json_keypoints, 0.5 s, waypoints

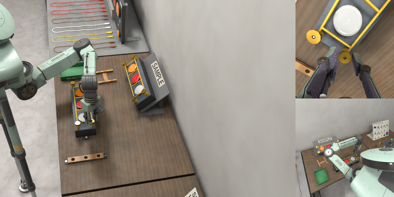R 446 -310 104, 0 1 -100, 96 26 0, 31. Base. Camera -49 -1414 1423, 43 58 -70, 83 -55 6
{"arm": {"points": [446.0, -311.0, 223.9, 421.4, -316.7, 103.8, 470.3, -303.4, 103.9]}, "base": [0.0, 0.0, 0.000]}

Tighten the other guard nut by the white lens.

{"arm": {"points": [446.4, -309.9, 223.4, 443.1, -334.8, 103.3, 447.8, -284.3, 103.4]}}
